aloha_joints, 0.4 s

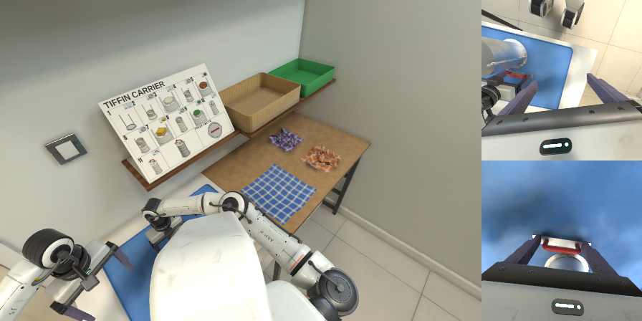R joints 98 -3 -121 47 -60 76 35, 563 -21 22, -6 -1 -100, 14 -99 0, 105. L joints 112 40 -88 98 -70 103 -92, 440 181 238, 0 -1 -100, -47 88 0, 128. Torso joints 281. Base. Camera 38 -4 900, 59 -43 -69, -62 -78 -5
[1.959, 0.701, -1.538, 1.709, -1.227, 1.800, -1.603, 1.00, 1.705, -0.056, -2.111, 0.816, -1.043, 1.335, 0.610, 0.82, 0.281, 0.000, 0.000, 0.000]

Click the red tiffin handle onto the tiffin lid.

[1.959, 0.701, -1.538, 1.708, -1.228, 1.800, -1.603, 1.00, 1.704, -0.055, -2.111, 0.818, -1.043, 1.333, 0.611, 0.60, 0.281, 0.000, 0.000, 0.000]
